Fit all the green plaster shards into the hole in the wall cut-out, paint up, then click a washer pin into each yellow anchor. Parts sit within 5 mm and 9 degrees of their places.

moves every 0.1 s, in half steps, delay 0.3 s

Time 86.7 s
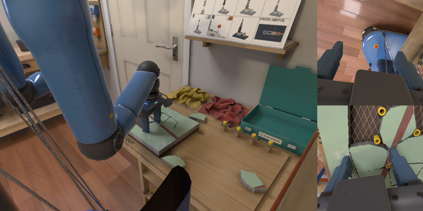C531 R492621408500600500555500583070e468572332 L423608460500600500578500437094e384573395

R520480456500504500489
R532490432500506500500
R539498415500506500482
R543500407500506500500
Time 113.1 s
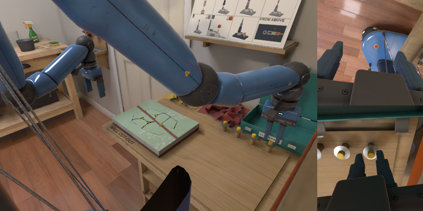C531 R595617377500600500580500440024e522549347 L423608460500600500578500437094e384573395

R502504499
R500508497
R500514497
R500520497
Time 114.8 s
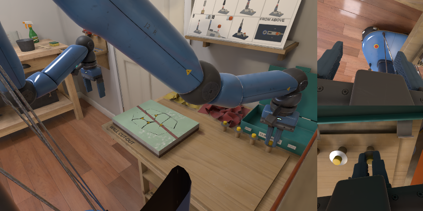C531 R596620377500600500580500440012e523548347 L423608460500600500578500437094e384573395

R468478511
R438492520
R414498531
R394500538
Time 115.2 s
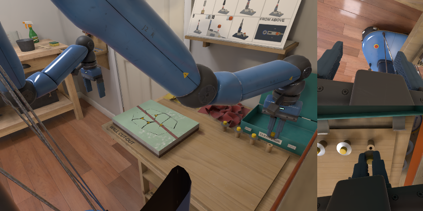C531 R595611377500600500580500440012e521550346 L423608460500600500578500437094e384573395

R385500542
R382500542
R382500542
R382502542
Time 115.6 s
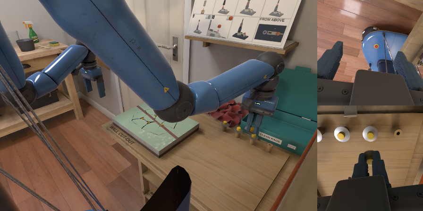C531 R577610384501600500580500440012e506560346 L423608460500600500578500437094e384573395

R383502543
R383500543
R383500543
R382500542
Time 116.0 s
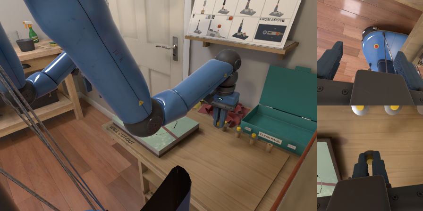C531 R551610393501600500580499440012e489567343 L423608460500600500578500437094e384573395

R383500543
R391502540
R404502535
R432500525
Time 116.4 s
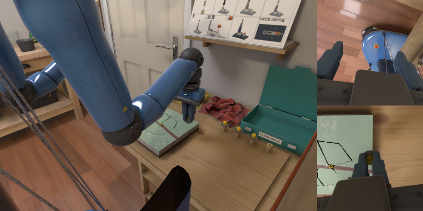C531 R524610402501600500580499440012e478570340 L423608460500600500578500437094e384573395

R457502516
R481502509
R495500504
hold
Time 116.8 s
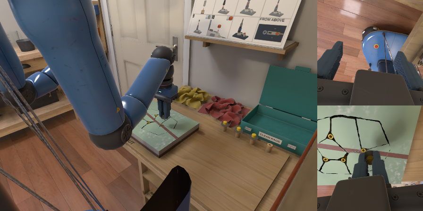C531 R504610410501600500580499440012e472571339 L423608460500600500578500437094e384573395

hold
R500508500
R501516502
R501522502
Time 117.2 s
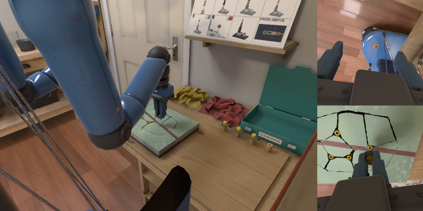C531 R502610411500600500580500440012e472571339 L423608460500600500578500437094e384573395

R500526500
R500524500
R500518500
R500516500
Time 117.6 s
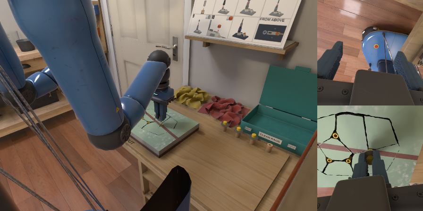C531 R502614411500600500580500440012e471571339 L423608460500600500578500437094e384573395

R500516500
R500522500
R500524500
R500524500
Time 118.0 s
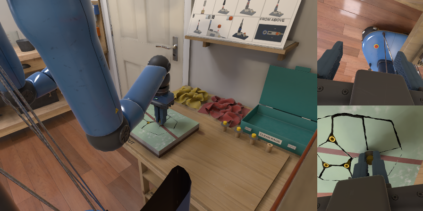C531 R502618411500600500580500440012e471571338 L423608460500600500578500437094e384573395

R500528500
hold
hold
R500512500
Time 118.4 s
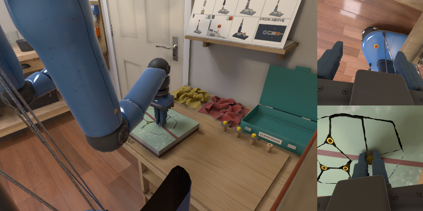C531 R502620411500600500580500440013e471571338 L423608460500600500578500437094e384572395

R500506500
R500500500
R500496500
hold
hold
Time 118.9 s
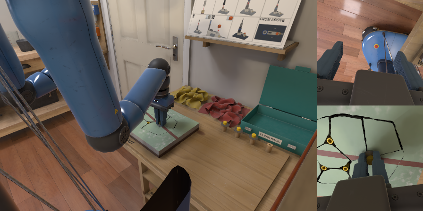C531 R502620411500600500580500440012e471571337 L423608460500600500578500437094e384573395

R500496500500500500512
hold
hold
hold
R500498500
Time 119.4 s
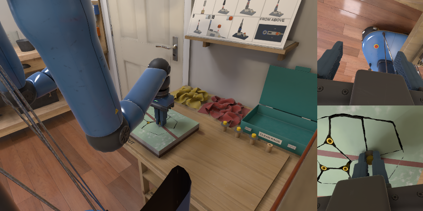C531 R502620411500600500580500440013e471571337 L423608460500600500578500437094e384573395

R500490500
R502484499
R508480497
R518480494
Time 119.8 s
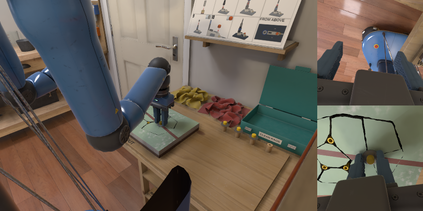C531 R502619411500600500580500440024e471571338 L423608460500600500578500437094e384573395

R545488487
R573496481
R596500475
R611500469
